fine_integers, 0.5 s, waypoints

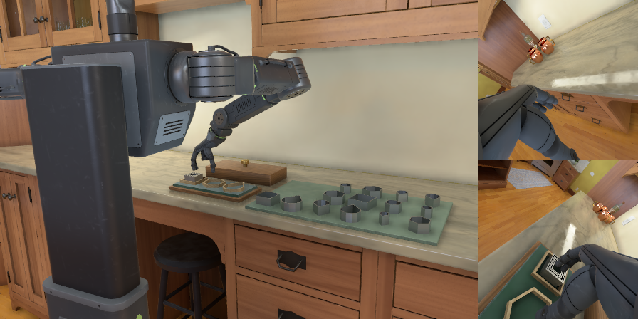R 472 66 78, 1 0 -100, 16 99 0, 66, tips 13 0 105, 20 79 105, 6 79 105, -8 34 55, -18 34 49. L 268 541 200, 0 0 -100, -71 -70 0, 81, tips 13 10 103, 18 -89 104, 3 -90 105, -11 -90 102, -24 -88 86. Base. Camera -660 -617 403, 88 42 -22, 43 -90 -3
47183,6638,7810,2453,31227,5,6617,1265,-3,10469,1994,7869,10530,575,7879,10536,-829,3393,5522,-1844,3363,4936,26848,54130,20032,28968,-12085,84,8060,1265,1035,10330,1773,-8902,10426,334,-8952,10525,-1053,-9012,10209,-2365,-8787,8575,0,0,0

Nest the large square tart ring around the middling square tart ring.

41329,-13770,7290,3187,31202,26,6681,1274,-64,10465,1991,7916,10526,572,7909,10536,-831,3407,5545,-1787,3293,5045,26835,54088,20063,28988,-12089,63,8060,1265,1035,10330,1773,-8902,10426,334,-8952,10525,-1053,-9012,10209,-2365,-8786,8575,-13,-3,1
